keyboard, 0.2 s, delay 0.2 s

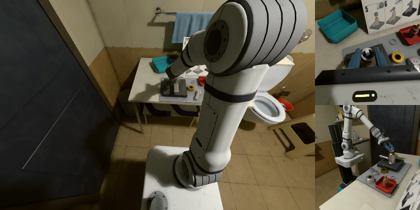R 139 456 622, 26 58 77, 95 1 -32, 33. Base. Camera 622, 0 80 60, 100 0 0

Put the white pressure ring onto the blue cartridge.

> f4 x33
